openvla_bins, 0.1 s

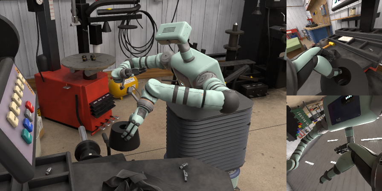R -37 -127 1437, 9 4 -99, 96 -28 8, 81, tips 13 -10 103, 18 89 104, 3 90 105. L -68 142 980, -59 78 22, -7 -32 94, 24, tips 12 -21 104, 19 -56 105, 4 -59 105. Camera 1403, 1 -91 -41

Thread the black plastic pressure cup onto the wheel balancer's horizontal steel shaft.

124 131 126 131 133 116 255 128 128 128 128 128 128 128 128 128 124 119 144 128 139 132 28 128 128 128 128 128 128 128 128 128
